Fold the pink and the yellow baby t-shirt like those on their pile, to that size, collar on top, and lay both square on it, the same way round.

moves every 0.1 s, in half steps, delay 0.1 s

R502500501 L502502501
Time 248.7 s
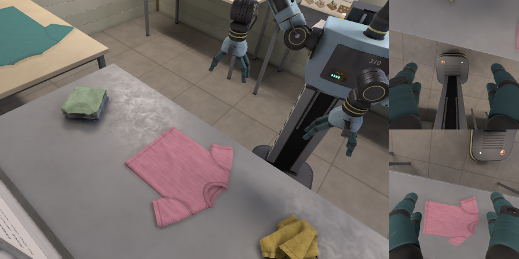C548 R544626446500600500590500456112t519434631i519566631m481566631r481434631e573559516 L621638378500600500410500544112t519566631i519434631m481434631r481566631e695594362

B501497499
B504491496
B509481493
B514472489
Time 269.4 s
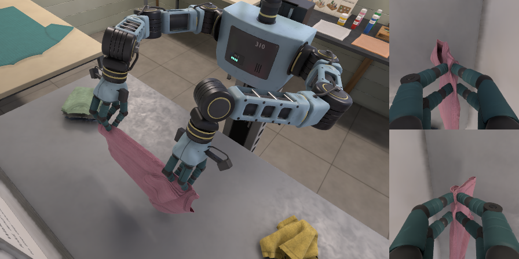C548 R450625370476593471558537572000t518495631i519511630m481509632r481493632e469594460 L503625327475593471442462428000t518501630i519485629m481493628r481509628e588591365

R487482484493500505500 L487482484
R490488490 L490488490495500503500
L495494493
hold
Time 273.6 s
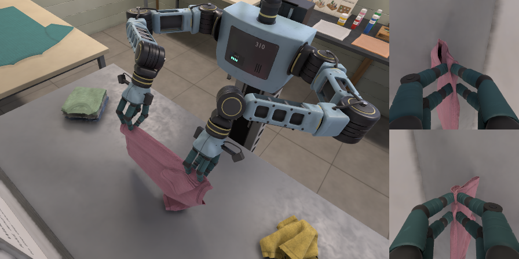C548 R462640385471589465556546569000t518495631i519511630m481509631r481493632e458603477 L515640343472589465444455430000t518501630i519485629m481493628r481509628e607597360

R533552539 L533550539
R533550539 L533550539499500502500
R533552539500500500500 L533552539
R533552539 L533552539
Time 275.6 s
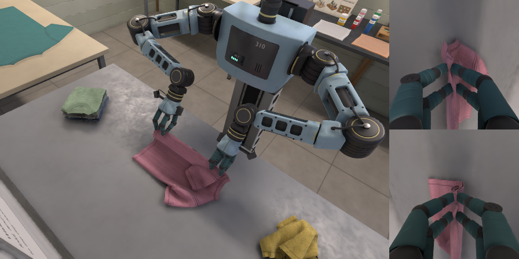C548 R484676412469587462555549568000t518494631i519510630m481509631r481493632e456618493 L537676370470587462445452432000t518501630i519485629m481493628r481509628e621612360

R526538531 L526538531497500503500
R526536531 L526536529
R526534529499500502500 L524534530
R524532527 L524530527
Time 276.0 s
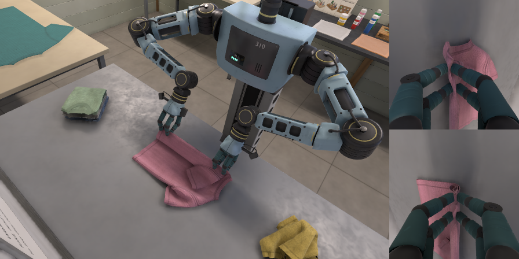C548 R488682417468587462555550568000t518494631i519510630m481509631r481493632e456621495 L541681374469587461446450432000t518501630i519485629m481493628r481509628e622614360

R524530527e502510504 L523528529
R524526527 L523526529
R523524529 L523526529
R523524529 L524524527
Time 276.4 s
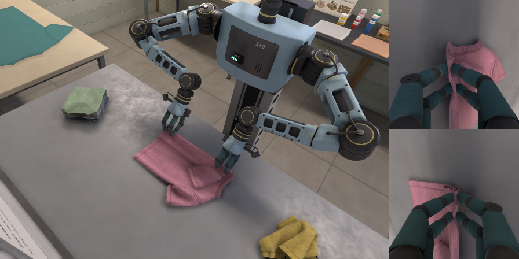C548 R491686421468586461554550567000t518494631i519510630m481509631r481493632e457623496 L544686378469587461446450432000t518501630i519485629m481493628r481509628e623617361

R521524528 L523522526
R521520525 L521520525
R516516518 L516516521
R513512516 L513512516
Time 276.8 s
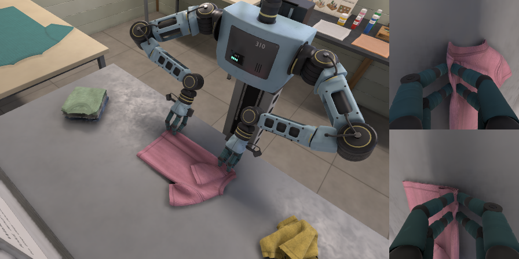C548 R494689425468586461554550567000t518494631i519510630m481509631r481493632e457625497 L547689382469587461446450432000t518501630i519485629m481493628r481509628e624619361

R508508509
hold
hold
hold
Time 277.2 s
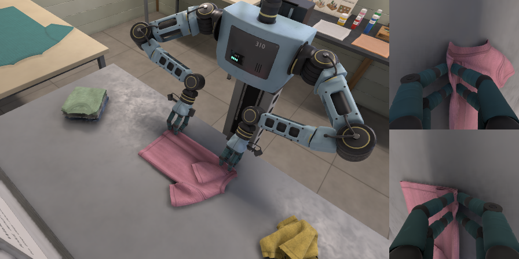C548 R496690426468587461554550567000t518494631i519510630m481509631r481493632e457626497 L548690384469587461446450432000t518501630i519485629m481493628r481509628e624620362

Rt500537468i500451448m500451445r500548443 Lt500466468i500549453m500543455r500457457
Rt500528479i500458465m500458463r500541462 Lt500476480i500542469m500535471r500465472
Rt500505494i500484490m500484489r500514489 Lt500499495i500518492m500510494r500489494
Rt500487500i500507500m500509499r500489499 Lt500518501i500496501m500488503r500510503
Rt500485501i500512501m500513500r500486500 Lt501520501i500491502m500484503r500514503
Rt500485502i500515503m500515501r500484501 Lt501520502i500487503m500483503r500516503
Rt500492501i500509502m500509501r500491501 Lt500509501i500492502m500490502r500509502
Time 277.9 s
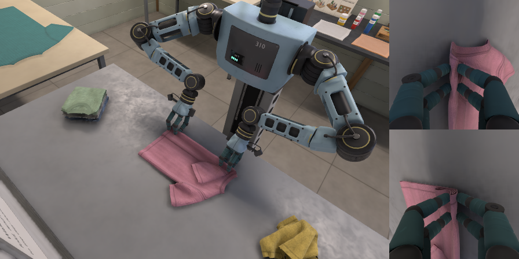C548 R496690426468587461554550567013t518485630i519513630m481513630r481486630e457626497 L548690384469587461446450432014t518515630i519485629m481486630r481514630e624620362

Rt500499500i500503500m500503500r500497500 Lt500501501i500497501m500497501r500503501
Ri500502500r500501500 Lt500498500
R502502504m500502501 Lt500498500r500499500
R502500504498500499500 L502502501
Ri500502501 L503502503
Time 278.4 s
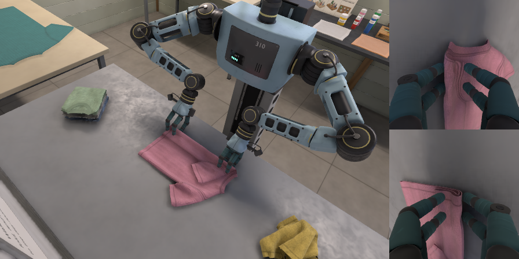C548 R496690426468587461554550567026t518478631i519520631m481520631r481479631e457626497 L548690384469587461446450432028t519523631i519479631m481479631r481523631e624620362

R502500504 L504502501500502500500m500498500
R502500504m500502501 L504500501i500498500
R503498505m500502500 L504500501
L503498503
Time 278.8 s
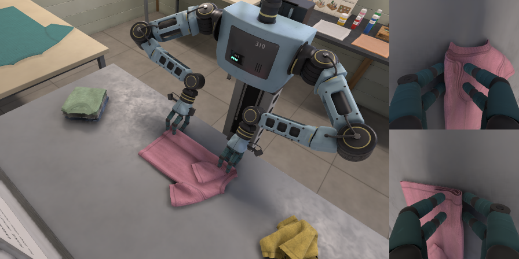C548 R496690427469587461555550567027t518479631i519521631m481521631r481479631e457626498 L549690384469587461446450433027t519522631i519479631m481478631r481523631e625620362

R505496504m500501500 L505498504i500498501
R506492505i500499500m500499500 L505492507i500500501
R507486508 L507488508i500501500m500501500
R510480510 L510480510
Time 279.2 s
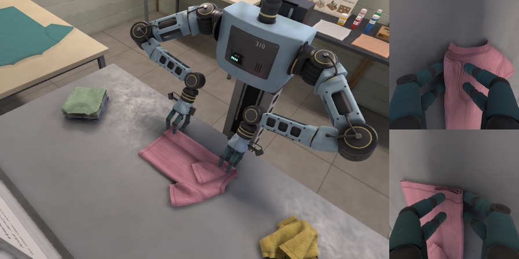C548 R496689427469587461555550567027t518479631i519522631m481522631r481479631e457626498 L549689384468587462445450433029t519522631i519477632m481477631r481523631e625620362

R510474513 L511474512
R511470514 L508474512
R510468513 L507476511
R508476509
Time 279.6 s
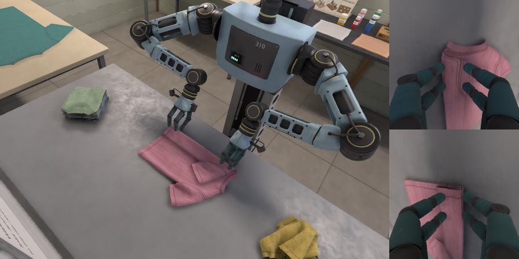C548 R497685429469586461555550567026t518479631i519521631m481521631r481479631e457625498 L550685386468587462445450433028t519522631i519478631m481478631r481523631e626619362

L503492505
hold
hold
hold
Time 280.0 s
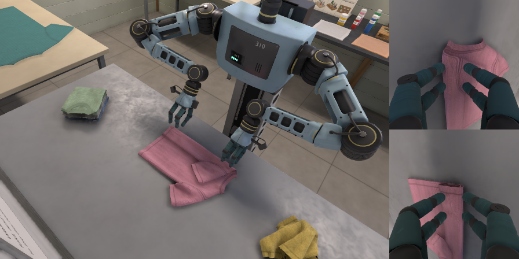C548 R498682430469587461555550567026t518479631i519521631m481521631r481479631e457624499 L551683386468587462445450433028t519522631i519478631m481478631r481523631e627618362

R498498499501500498500 L497498497
R494494495503500497500 L491494495501500498500
R487488487505500497500 L482486488504500495500e485480493
R484482479508500493500 L472478480508500493500
R476476470510500490500 L461472471510500490500
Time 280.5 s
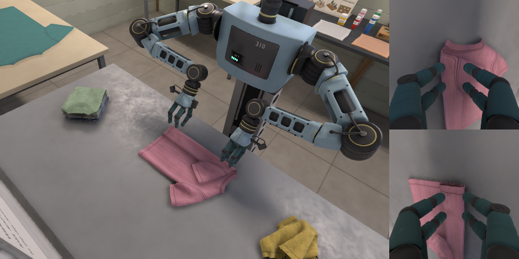C548 R498681429470587462555549568026t518479631i519521631m481521631r481479631e456623498 L550682386469587462445451432028t519522631i519478631m481478631r481523631e626617361

R471472463513500490500e493468484 L452468467513500490500
R466468459514500489500 L446464462514500489500
R464468455516500487500 L442464461516500487500
R463470454516500487500 L439464458516500487500
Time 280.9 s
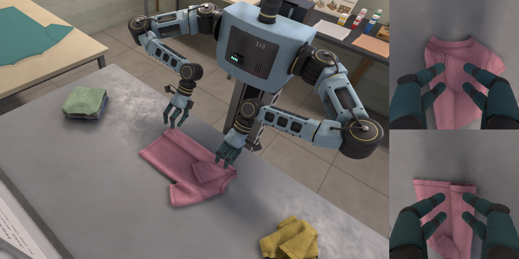C548 R493677424474591468557542570026t518479631i519521631m481521631r481479631e456619496 L544678381474591467443458430028t519522631i519478631m481478631r481523631e622613360

R461472453516500487500 L437468457516500487500
R463476454516500487500 L439474458514500489500
R466482457513500487500 L440480459514500489500
R466492459513500487500 L443490459513500490500
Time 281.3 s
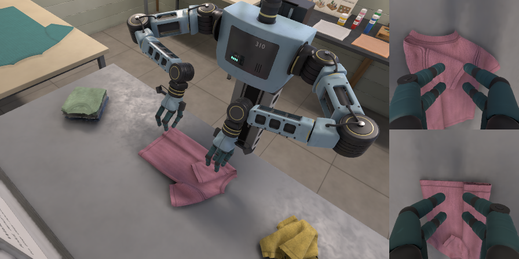C548 R488673417480595476560531574026t518479631i519521631m481521631r481479631e455616493 L534673374481595475440469426028t519522631i519478631m481478631r481523631e615610359

R467500461512500489500 L443498459513500490500
R466508459512500489500 L442508458513500490500
R467514458513500490500 L440516456513500490500
R466522457514500489500 L437522454513500490500
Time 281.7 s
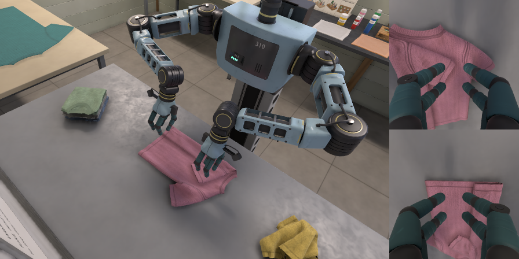C548 R483672411486598483562522576026t518479631i519521631m481521631r481479631e456615488 L526672368487598483438478424028t519522631i519478631m481478631r481523631e607610360

R466526457514500489500 L435526453513500490500
R466530457512500489500 L434528451513500490500
R464530458512500489500 L435530453513500490500
R466530459510500490500 L438530455510500490500
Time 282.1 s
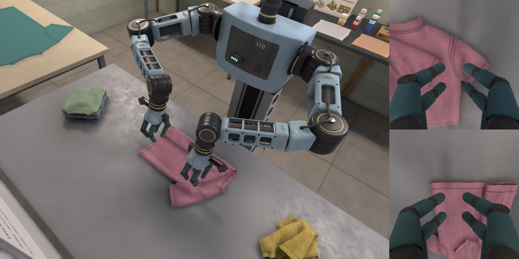C548 R478676404492599491563512577026t518479631i519521631m481521631r481479631e458616481 L516676360492599490437488423028t519522631i519478631m481478631r481523631e596612362

R469530462510500490500 L444530457509500492500
R472528467509500492500 L451528462508500493500
R479524472508500493500 L458526469508500493500
R485520480 L469520478
